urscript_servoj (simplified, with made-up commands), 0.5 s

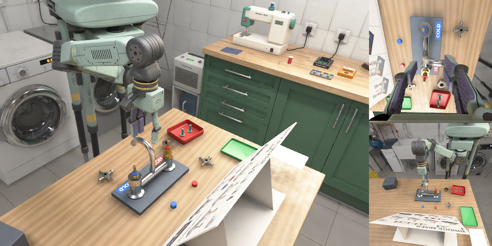R joints 66 120 -77 79 -63 106 92, 717 -177 194, 1 -2 -100, -95 -32 0, 53. Torso joints 601. Base. Camera 1291 -498 681, -65 52 -56, 59 80 6
servoj([1.1449, 2.0866, -1.3502, 1.3854, -1.1025, 1.8505, 1.6114])
rq_move(143)
set_torso([0.601])
set_base([0.000, 0.000, 0.0000])

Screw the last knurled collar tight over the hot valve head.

servoj([1.1716, 1.9567, -1.1580, 1.6672, -1.1296, 1.9123, 0.8958])
set_base([0.000, 0.000, -0.0001])
